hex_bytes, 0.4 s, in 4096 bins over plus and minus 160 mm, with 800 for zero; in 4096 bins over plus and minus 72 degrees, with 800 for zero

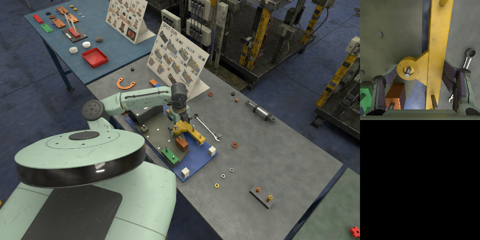R -1 951 703, 1 100 1, 75 -2 66, 95. Base. Camera 1005, 0 79 62, 100 0 0

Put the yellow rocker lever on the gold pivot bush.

8018018408008008004E1800800800
